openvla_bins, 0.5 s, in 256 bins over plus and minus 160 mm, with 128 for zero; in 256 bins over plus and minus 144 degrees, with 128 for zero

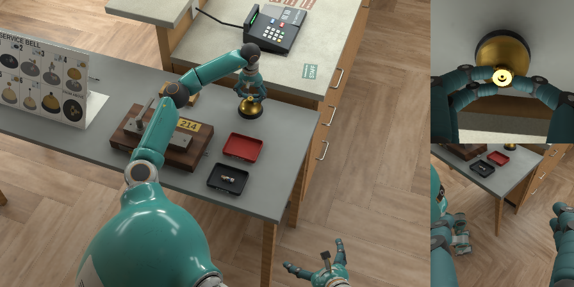R 259 294 1344, -16 -29 94, 94 -33 6, 126, tips 0 -75 146, 12 74 147, -12 74 147. L 137 -172 1985, 6 62 78, -95 -21 24, 18, tips 0 20 129, 12 -18 131, -12 -12 131. Base. Camera 1520, -5 -62 -79

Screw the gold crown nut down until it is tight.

128 128 128 128 128 128 255 128 128 128 128 128 128 128 128 128 129 131 127 131 161 169 1 128 121 125 128 134 126 128 131 125 128 128 128
